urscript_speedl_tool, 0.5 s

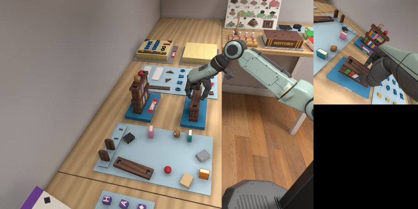R 160 580 716, 0 100 0, -97 0 25, 21, tips 20 28 148, 20 82 150, 8 54 76, -13 52 68. Camera 690, -2 66 75, 100 3 0

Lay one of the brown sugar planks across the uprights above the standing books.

speedl(in_tool([0.001, -0.001, 0.002, 0.00, 0.00, 0.00]), a=5)
rq_move(196)
set_thumb([-0.003, -0.031, 0.004])
set_index([-0.003, 0.030, 0.005])
set_middle([0.000, 0.000, 0.000])
set_ring([0.000, 0.000, 0.000])
